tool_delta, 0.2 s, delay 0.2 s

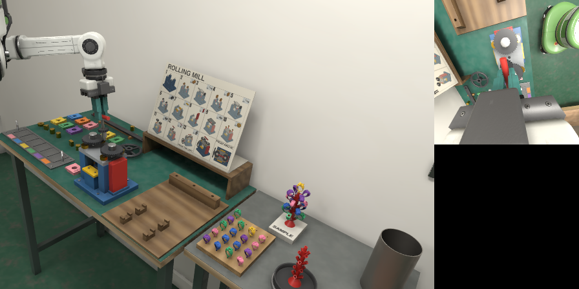R -327 474 1040, 12 99 -9, -65 1 -76, 12. Base. Camera 741, 6 46 89, 99 -12 0

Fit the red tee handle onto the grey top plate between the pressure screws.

R501508524500501494488 B500500500
